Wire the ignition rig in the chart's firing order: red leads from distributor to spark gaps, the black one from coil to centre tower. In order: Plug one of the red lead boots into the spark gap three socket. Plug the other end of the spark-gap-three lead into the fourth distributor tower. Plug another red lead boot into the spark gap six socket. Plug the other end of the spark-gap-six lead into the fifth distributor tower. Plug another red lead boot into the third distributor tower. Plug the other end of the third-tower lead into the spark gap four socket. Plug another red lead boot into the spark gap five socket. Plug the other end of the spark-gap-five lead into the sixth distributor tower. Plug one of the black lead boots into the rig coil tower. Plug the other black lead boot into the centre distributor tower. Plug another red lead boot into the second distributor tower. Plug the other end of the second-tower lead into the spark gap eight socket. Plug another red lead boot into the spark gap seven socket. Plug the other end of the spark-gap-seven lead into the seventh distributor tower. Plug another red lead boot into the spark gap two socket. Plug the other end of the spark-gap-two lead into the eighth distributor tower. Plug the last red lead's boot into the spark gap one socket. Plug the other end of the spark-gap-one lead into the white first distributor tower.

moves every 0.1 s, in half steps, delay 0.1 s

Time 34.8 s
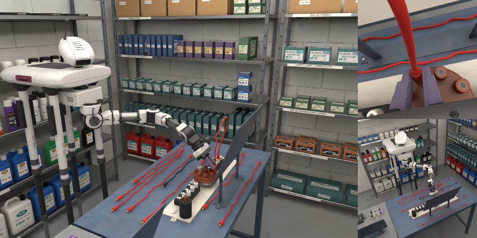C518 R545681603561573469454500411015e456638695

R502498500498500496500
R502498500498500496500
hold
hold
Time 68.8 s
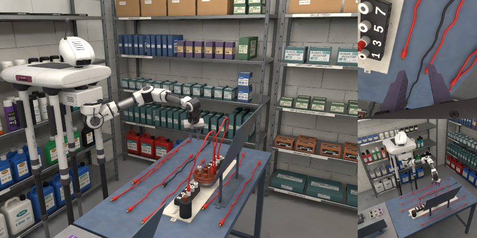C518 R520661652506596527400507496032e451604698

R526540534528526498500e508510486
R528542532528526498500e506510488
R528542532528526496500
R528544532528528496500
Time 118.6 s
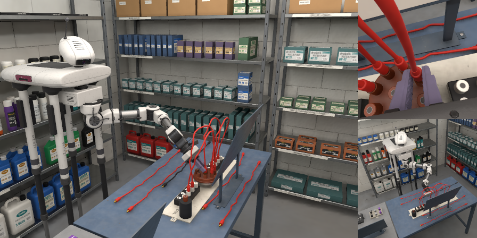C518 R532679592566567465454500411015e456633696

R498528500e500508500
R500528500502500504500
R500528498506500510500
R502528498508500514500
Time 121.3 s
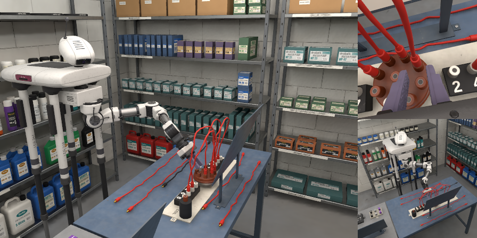C518 R523674597562571467454500411027e455628699

R418468537494484524500
R428472528494478530500
R438476522492478530500e492482512
R442478518492478530500e492482514
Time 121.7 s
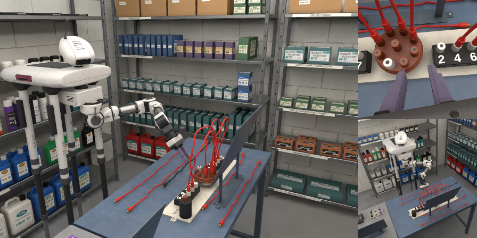C518 R505667604553580471468487406032e450622709

R444478518492478532500
R444478516492476532500
R446478516492476532500
R450480514492478532500
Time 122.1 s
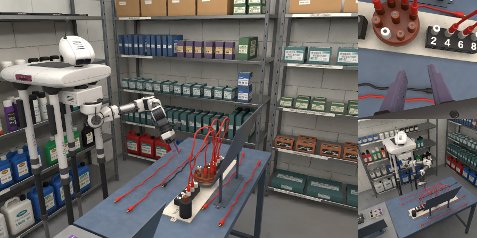C518 R495662607540587472486476404032e449621711

R452484512490478532500e494498510
R454488510490476530500
R458490508492476530500
R462496504492478530500
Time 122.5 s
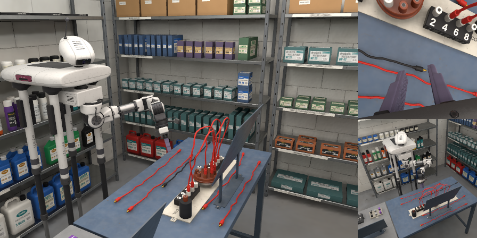C518 R483659610523593471511468406032e448621713

R468500502492478530500
R472504500492478530500
R476508498490478530500
R480512496490478532500
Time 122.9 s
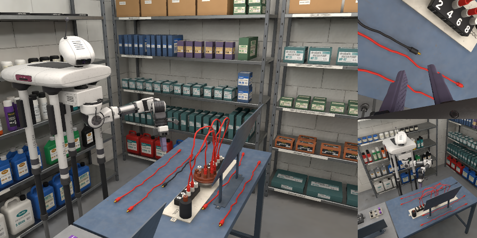C518 R478659610509594468531466411032e448624714

R484516494492478532500e500524504
R488520490492478530500e502524498
R492522488492478528500e502530498
R496528484490478530500e502536496
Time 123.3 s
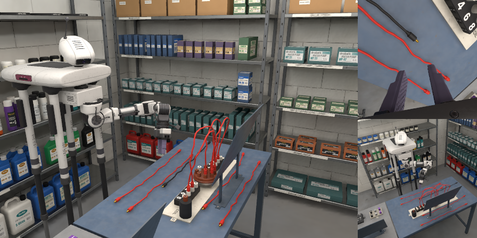C518 R475663608494592461553470421032e448629714

R500532482490478530500
R504536482492478530500
R506538480492478530500
R506538480490476530500
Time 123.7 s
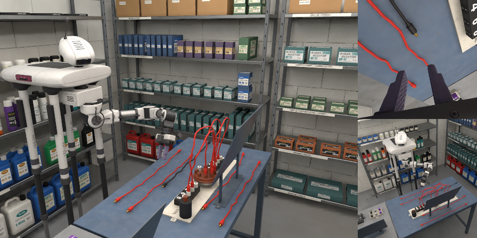C518 R475670604481586453571479432032e449638713

R508538480490476528500
R510540482492478528500
R510546484492478528500
R512560492492480526500e488552498
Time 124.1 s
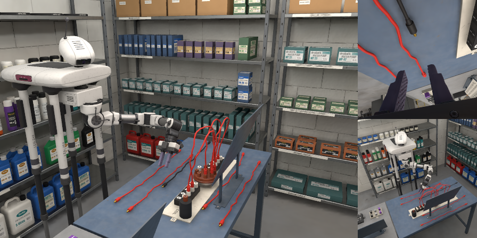C518 R477680600471576442586493449032e448651711

R514570500492484522500e484550502
R514566510496490512500
R510556516
R506532512500500500500
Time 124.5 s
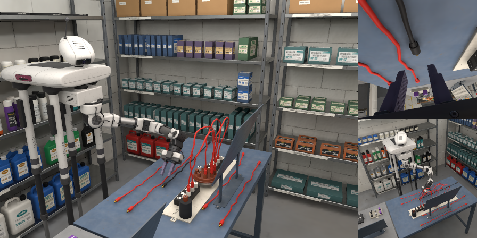C518 R479694602468571437590501456032e444660711

hold
R500500500
hold
R500502498500500500495
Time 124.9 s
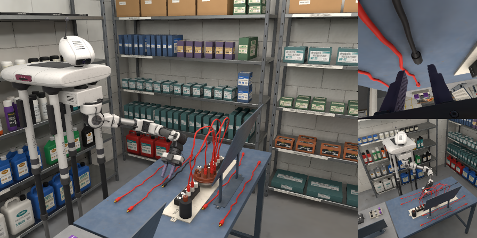C518 R480695602468571437590501456032e444661712

R498512490502500500500
R496526482504500498500
R496532480
R496532482502498498500
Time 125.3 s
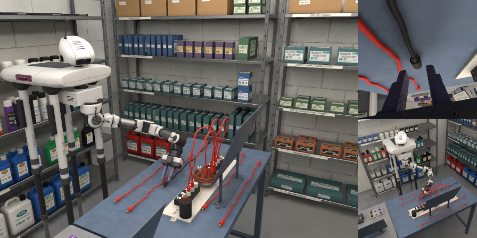C518 R479699599469572438590501455027e445661710

R496528488
R498522496
R500512500
R500506500
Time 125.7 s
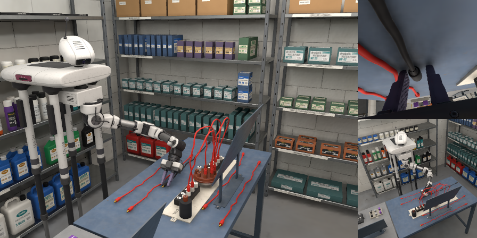C518 R479704597470572438590500456027e444664708

hold
R500506500502500500473
hold
hold
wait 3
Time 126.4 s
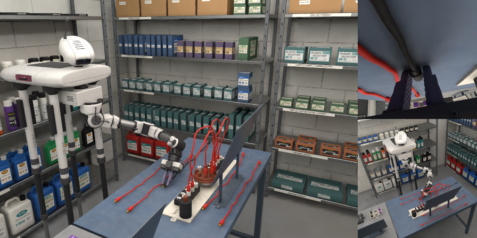C518 R479704597470572438590500456016e444664708

hold
hold
R500482500
R500456498e510472502
R500430492502506494500e520452496
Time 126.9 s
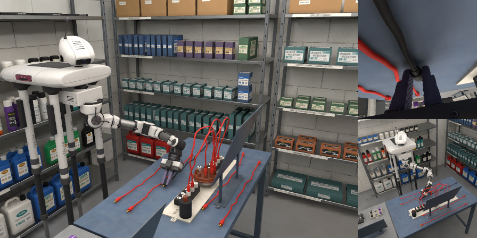C518 R479700597470573439590501456015e445661708

R500420486504512488500e524444490
R500432478506516480500e528442478
R500450472508520474500
R500464470508522470500
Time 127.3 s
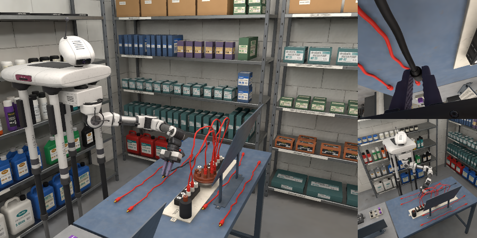C518 R479687594473578444585493448015e450652706

R502472470508522470500
R502476468508522470500
R502478468508522472500
R502480470508522472500
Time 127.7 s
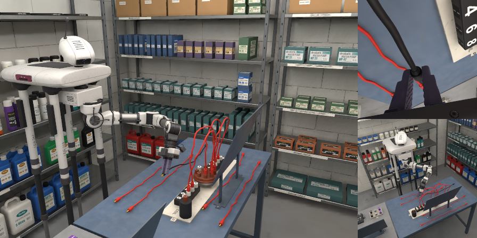C518 R479681587482587453572479434015e455643699

R504480470510522470500
R504480468510522470500
R502480468508522470500
R502480470508522470500e508460464
